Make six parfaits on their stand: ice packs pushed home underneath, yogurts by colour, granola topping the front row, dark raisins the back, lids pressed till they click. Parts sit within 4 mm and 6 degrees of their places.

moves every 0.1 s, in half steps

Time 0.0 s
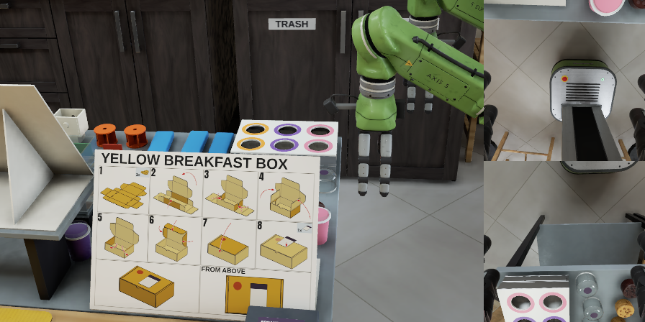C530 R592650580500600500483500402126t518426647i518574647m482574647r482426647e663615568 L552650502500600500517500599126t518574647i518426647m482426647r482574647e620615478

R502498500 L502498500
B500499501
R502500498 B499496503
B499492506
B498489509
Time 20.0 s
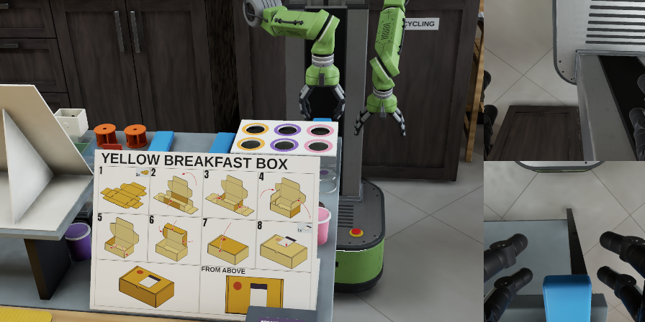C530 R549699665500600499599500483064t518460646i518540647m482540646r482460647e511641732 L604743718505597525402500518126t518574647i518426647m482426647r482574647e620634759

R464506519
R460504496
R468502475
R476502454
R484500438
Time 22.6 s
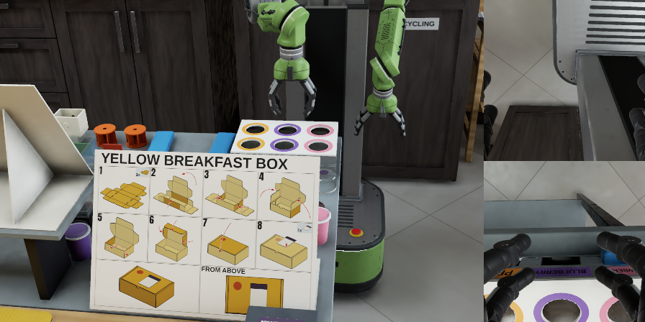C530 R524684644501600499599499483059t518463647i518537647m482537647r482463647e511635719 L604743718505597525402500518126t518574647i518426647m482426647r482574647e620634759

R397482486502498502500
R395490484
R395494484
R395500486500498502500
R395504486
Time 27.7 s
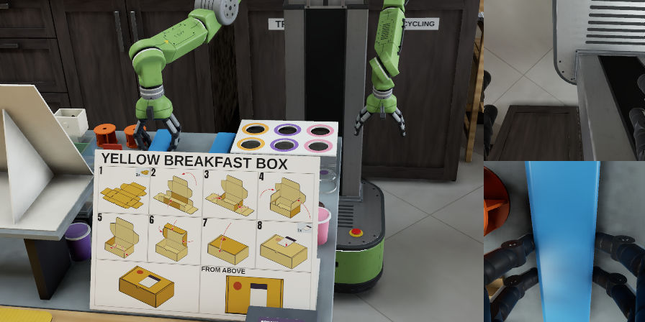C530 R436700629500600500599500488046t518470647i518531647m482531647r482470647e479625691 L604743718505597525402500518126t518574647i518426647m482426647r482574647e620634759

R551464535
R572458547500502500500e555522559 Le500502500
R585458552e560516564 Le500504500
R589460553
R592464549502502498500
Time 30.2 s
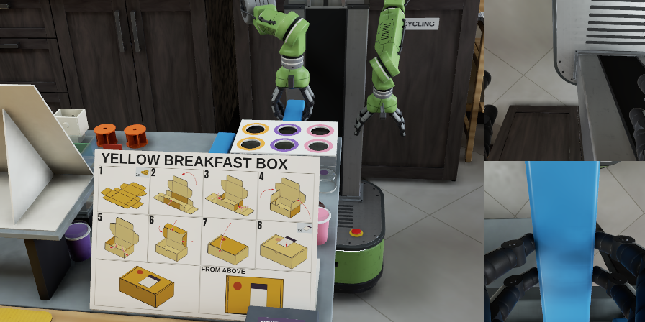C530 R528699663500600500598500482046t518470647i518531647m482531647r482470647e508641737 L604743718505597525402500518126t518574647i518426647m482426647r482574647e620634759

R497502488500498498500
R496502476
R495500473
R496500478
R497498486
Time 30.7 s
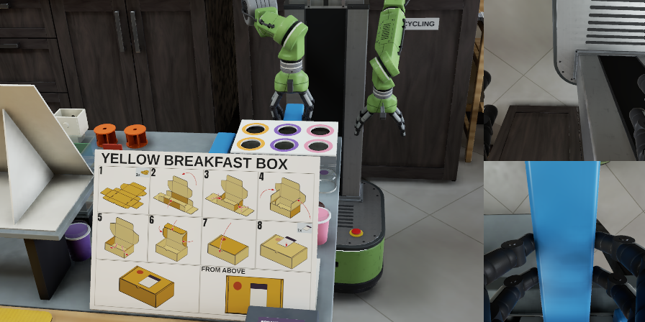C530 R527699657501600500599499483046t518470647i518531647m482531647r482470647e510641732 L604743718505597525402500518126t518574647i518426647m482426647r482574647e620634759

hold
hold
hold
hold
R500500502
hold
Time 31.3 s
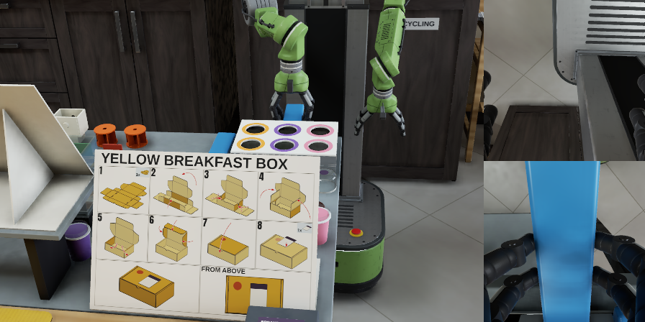C530 R527699657501600500599500483046t518470647i518531647m482531647r482470647e510641732 L604743718505597525402500518126t518574647i518426647m482426647r482574647e620634759

hold
R498500500
hold
hold
R495498473
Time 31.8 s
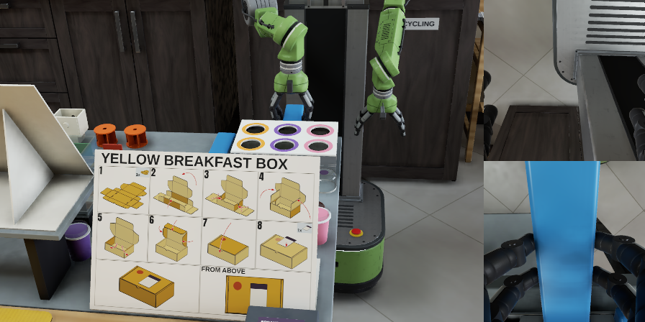C530 R527700656501600500599500483046t518470647i518531647m482531647r482470647e510641732 L604743718505597525402500518126t518574647i518426647m482426647r482574647e620634759

R489498447
R488498437
R489498443
R493498465
hold
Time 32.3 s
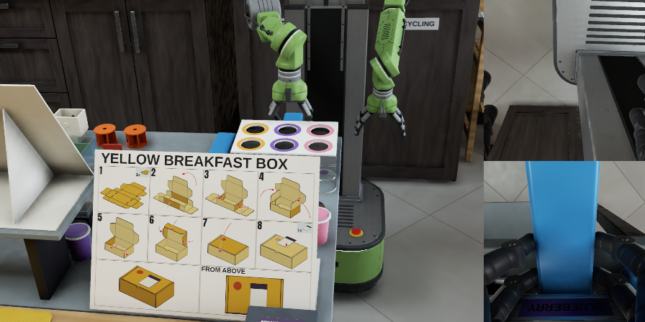C530 R525700643501600501599500483046t518470647i518531647m482531647r482470647e512640719 L604743718505597525402500518126t518574647i518426647m482426647r482574647e620634759

hold
hold
hold
hold
Rt500513497i500480495m500480495r500519495
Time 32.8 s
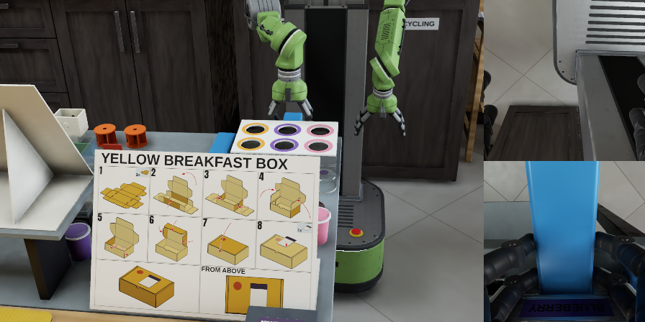C530 R525700643500600500599500483046t518470647i518531647m482531647r482470647e512640719 L604743718505597525402500518126t518574647i518426647m482426647r482574647e620634759

R498500500t500499500i500499500m500499500r500501500
R498500500i500501500m500501500r500499500
R498500500500502500500t500499500i500501500m500501500r500499500
Rt500499500i500501500m500501500r500499500
Rt500498500i500502500m500502500r500498500
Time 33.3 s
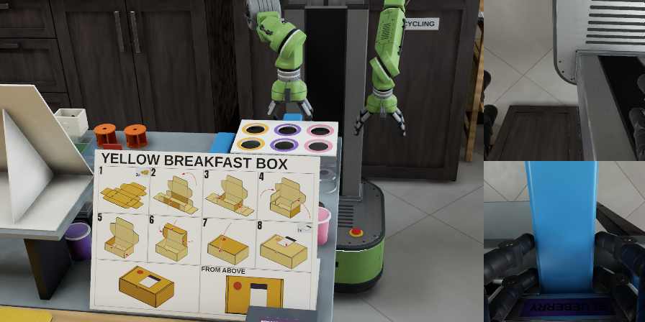C530 R525700643500600500598500483052t518467647i518534647m482534647r482467647e512640719 L604743718505597525402500518126t518574647i518426647m482426647r482574647e620634759

Rt500492500i500508500m500507500r500492500
Rt500493500i500507500r500493500
Ri500504500
R503498510m500501500
R507498535
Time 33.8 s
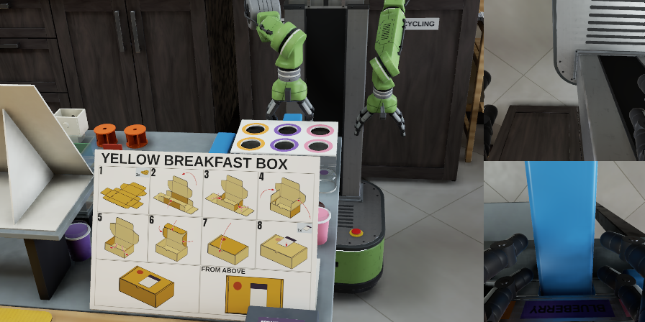C530 R525700645500600500598500482065t518460647i518540647m482540647r482460647e512640720 L604743718505597525402500518126t518574647i518426647m482426647r482574647e620634759

R512498563
R518498590
R522496605
R522498607
R515500594
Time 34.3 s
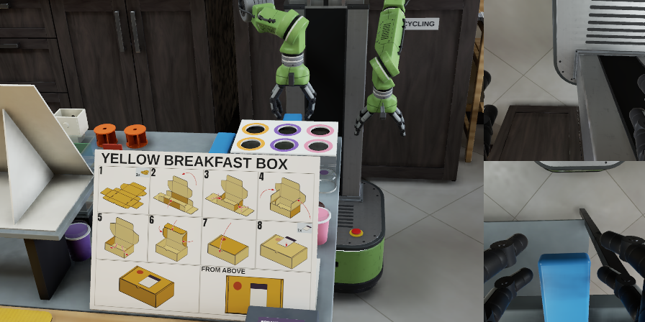C530 R529699670500600499598500482065t518460647i518540647m482540647r482460647e507641741 L604743718505597525402500518126t518574647i518426647m482426647r482574647e620634759

R500502568
R484502541e488486541 Le500502500
R466504517
R458504494
R465504465
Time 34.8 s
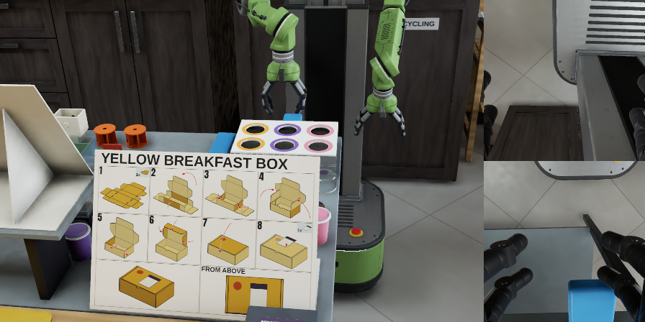C530 R523699677501600500598499482065t518460647i518540647m482540647r482460647e505638751 L604743718505597525402500518126t518574647i518426647m482426647r482574647e620634759

R477502442
R485498430500500502500
R487498426
R485498426m500500499
R484498432i500500499
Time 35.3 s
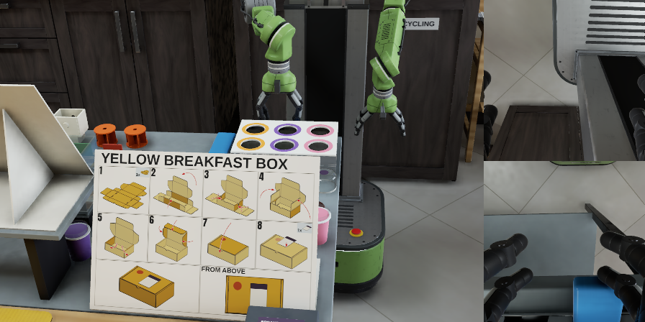C530 R518700657500600500598500483065t518460647i518540647m482540647r482460647e509640735 L604743718505597525402500518126t518574647i518426647m482426647r482574647e620634759

R487498443
R490498455
R493498467m500499500
R496498480
R499498490
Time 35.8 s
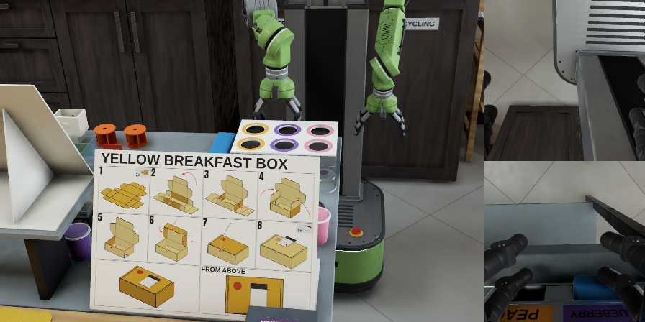C530 R517699647500600500598500483065t518460647i518540646m482540646r482460647e510640724 L604743718505597525402500518126t518574647i518426647m482426647r482574647e620634759

R500500502
R503498512
R504496520
hold
hold
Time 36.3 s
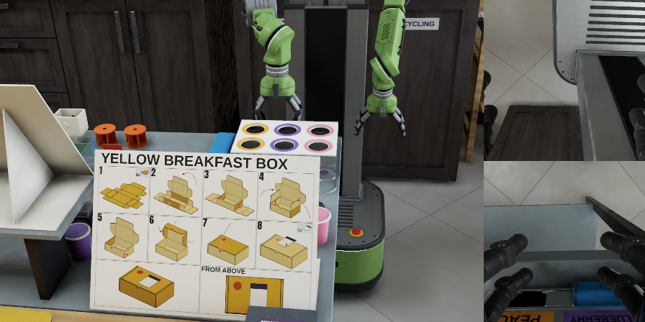C530 R517699650500600500598500483065t518460647i518540646m482540646r482460647e510640726 L604743718505597525402500518126t518574647i518426647m482426647r482574647e620634759

R500500502
hold
R498492500t500496500i500504501m500504501r500496500
R496468500t500491500i500509501m500510501r500490500
R488446495t500486500i500514500m500515500r500485500
R469436485t500484500i500517500m500517500r500483500
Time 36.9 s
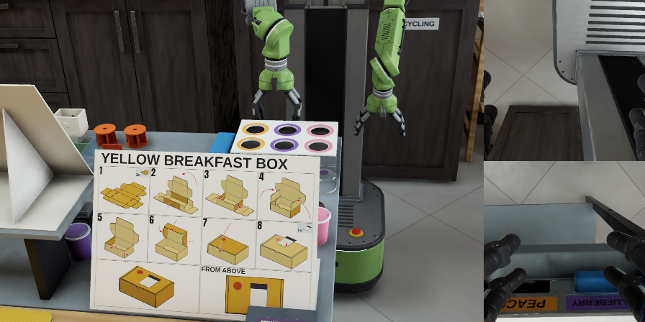C530 R517694650500600500598500482077t518453647i518546647m482546647r482454647e510638726 L604743718505597525402500518126t518574647i518426647m482426647r482574647e620634759

R448442477t500483499i500518499m500518499r500483499
R433456469t500486500i500518499m500518499r500483499
R425470467t500489500i500513499m500513499r500487499
R421480464t500493500i500507500m500507500r500492500
R419488464
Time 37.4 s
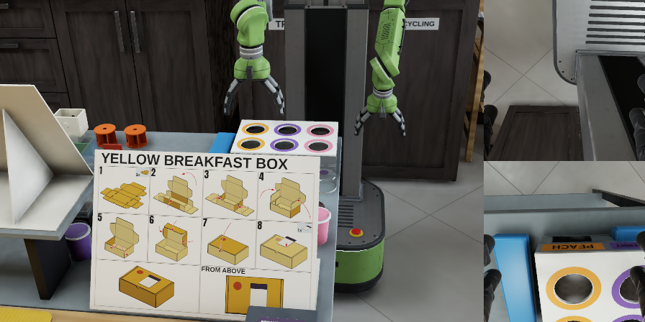C530 R498682641501600500598499483126t518429647i518573646m482573646r482427646e507634716 L604743718505597525402500518126t518574647i518426647m482426647r482574647e620634759

R419496464
R419500464
R421506464
R421510464
R423516467
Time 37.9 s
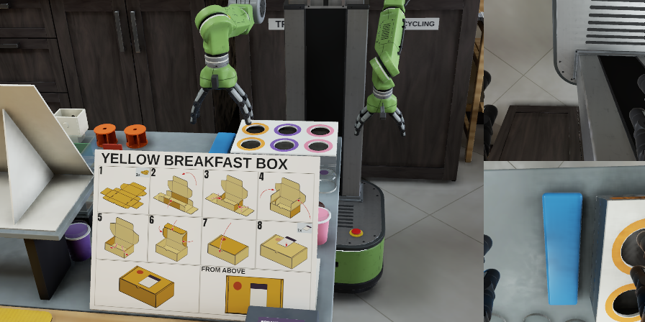C530 R476683630501600501598499483126t518427647i518573647m482573647r482427647e499630703 L604743718505597525402500518126t518574647i518426647m482426647r482574647e620634759

R433522469
R458528482
R481526492
R494514497
R500502500
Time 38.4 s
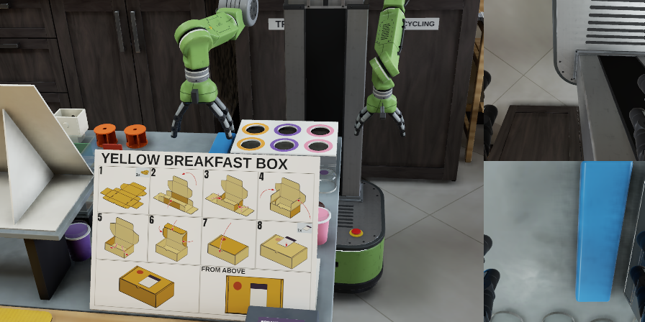C530 R466689625501600500598500483126t518427647i518573647m482573647r482427647e494629696 L604743718505597525402500518126t518574647i518426647m482426647r482574647e620634759

hold
hold
hold
R504520500500502500500
R506540501500504500500
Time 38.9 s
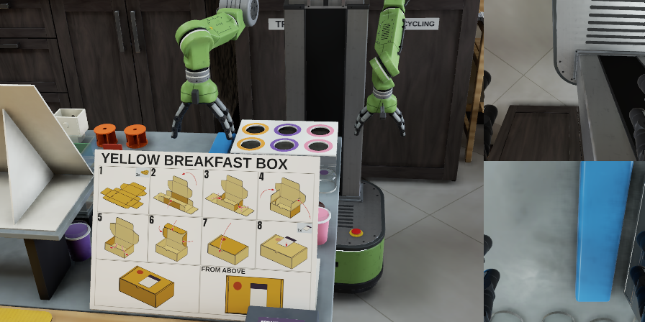C530 R466690625500600500598500482126t518427647i518573647m482573647r482427647e494630697 L604743718505597525402500518126t518574647i518426647m482426647r482574647e620634759

R506546501500504500500
R502542500
R498534504
R492522503
R485510505
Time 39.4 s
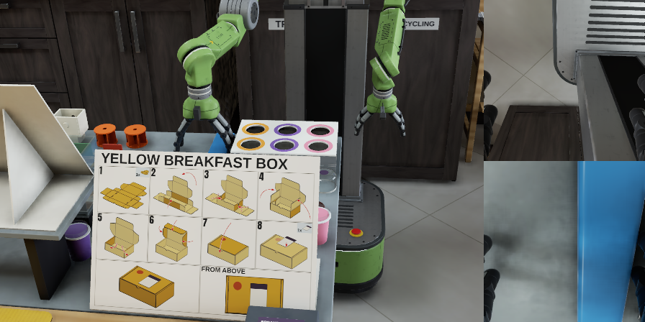C530 R466700625500600501598500480126t518427647i518573647m482573647r482427647e494632696 L604743718505597525402500518126t518574647i518426647m482426647r482574647e620634759

R479504508
R477500508
R477498506
R485498505
hold
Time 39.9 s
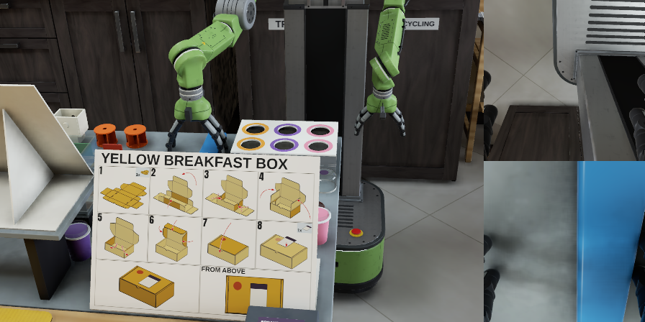C530 R461701626500600500598500480126t518427647i518573647m482573647r482427647e492631696 L604743718505597525402500518126t518574647i518426647m482426647r482574647e620634759

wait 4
R502498500
hold
hold
hold
R510498501t500506500i500495500m500495500r500506500
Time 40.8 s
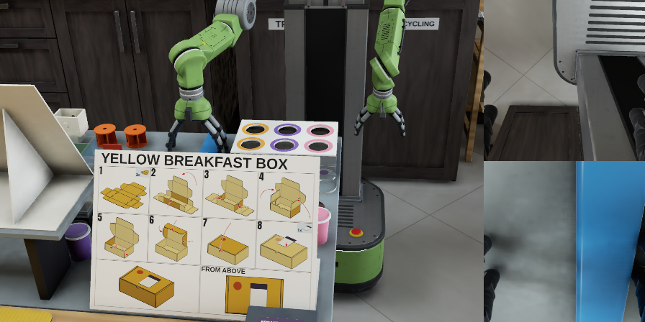C530 R461701626500600500598500480126t518428647i518573647m482573647r482427647e492631696 L604743718505597525402500518126t518574647i518426647m482426647r482574647e620634759

R516498498t500511500i500489500m500489500r500511500
R516498498t500511500i500489500m500489500r500511500
R512498499t500508500i500489500m500489500r500511500
R508500501t500506500i500489500m500489500r500511500
R508500501t500505500i500489500m500489500r500511500
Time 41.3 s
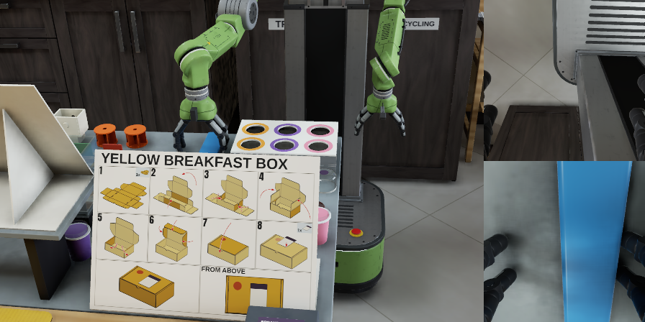C530 R464701625500600500598500480096t518443647i518555647m482555647r482445647e493632696 L604743718505597525402500518126t518574647i518426647m482426647r482574647e620634759

R508500501t500505500i500489500m500489500r500511500
R508498499t500506500i500489500m500489500r500511500
R508498499t500508500i500489500m500489500r500511500
R508498499t500508500i500489500m500489500r500511500
R508498501t500509500i500489500m500489500r500512500
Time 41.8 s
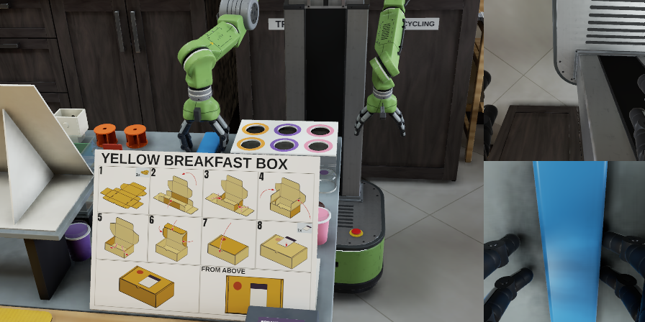C530 R467701625500600500598500480069t518454647i518539647m482539647r482462647e494632696 L604743718505597525402500518126t518574647i518426647m482426647r482574647e620634759

R508498501t500509500i500488500m500488500r500512500
R508500499t500508500i500488500m500488500r500512500
R508500499t500511500i500487500m500487500r500513500
R510498499t500512499i500501499m500501499r500501499
R510500501t500509500
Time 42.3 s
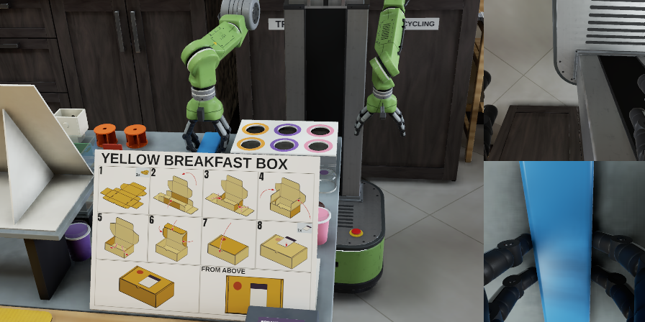C530 R469701624500600500598500480049t518467647i518532647m482533648r482468648e495632696 L604743718505597525402500518126t518574647i518426647m482426647r482574647e620634759

R510500499t500508498i500481495m500481495r500518495
R508500499t500515495i500464488m500464488r500530490
R508498499t500523491i500455481m500456481r500539484
R508498501t500525492i500459483m500460483r500540484
R506498501t500525492i500461483
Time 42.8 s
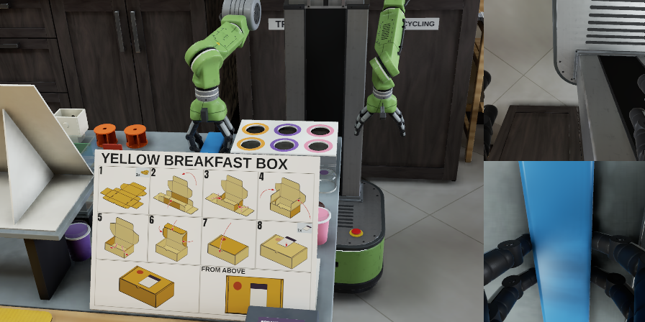C530 R471702624500600500598500480046t519467646i518529647m482530647r482468647e496633697 L604743718505597525402500518126t518574647i518426647m482426647r482574647e620634759

hold
hold
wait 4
R504470504
R511440513
R527426533
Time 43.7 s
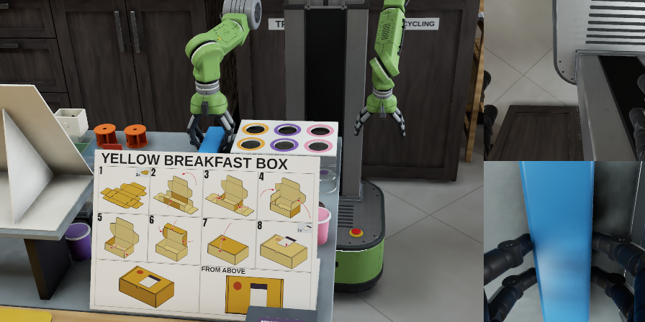C530 R472695625500600500598500480046t519467646i518529647m482530647r482468647e497632698 L604743718505597525402500518126t518574647i518426647m482426647r482574647e620634759

R547426555
R562436570500498500500
R569454579
R572470583
R574482585
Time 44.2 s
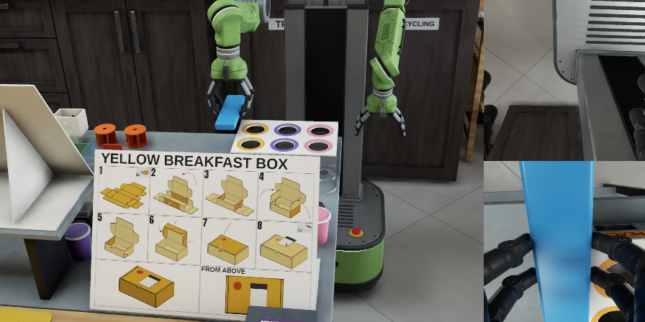C530 R485682641500600499598500481046t519467646i518529647m482530647r482468647e505634718 L604743718505597525402500518126t518574647i518426647m482426647r482574647e620634759

R576494588502498498500
R574504587
R569518581e514494588 Le500502500
R560534570502498498500
R538550546
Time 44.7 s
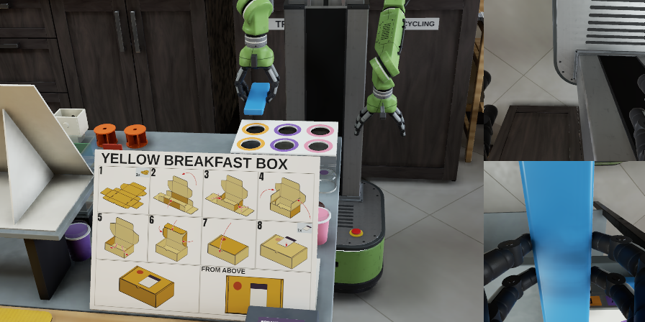C530 R504683664500600499598500482046t519467646i518529647m482530647r482468647e509635742 L604743718505597525402500518126t518574647i518426647m482426647r482574647e620634759

R516560520
R506564505
R502558500
R500534502500500500500
hold
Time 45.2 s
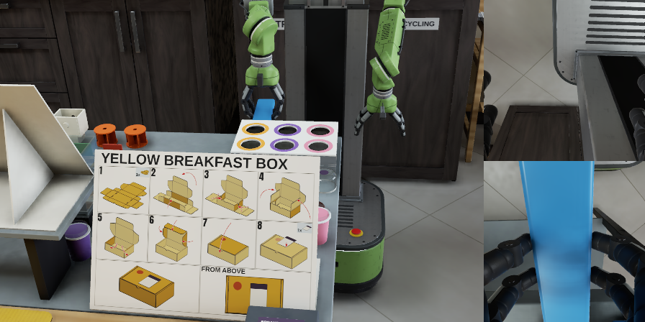C530 R508699668500600500598500483046t519467646i518529647m482530647r482468647e509639745 L604743718505597525402500518126t518574647i518426647m482426647r482574647e620634759

hold
hold
R499500486500502500500
R501500472500504500500
R499500470
